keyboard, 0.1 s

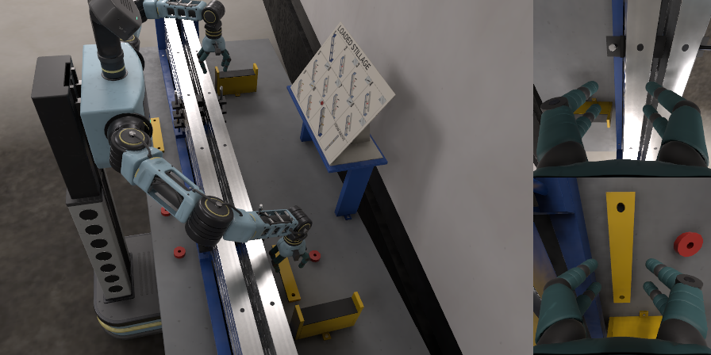R 165 1200 734, 0 100 0, 97 0 25, 62, tips 19 -39 131, 19 39 131, -19 39 131, -19 -39 131. L -127 962 1446, 0 100 0, -96 0 -26, 61, tips 19 39 131, 19 -39 131, -19 -39 131, -19 39 131. Base. Camera 1265, 6 74 67, 100 -8 0

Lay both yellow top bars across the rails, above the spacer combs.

R> f10
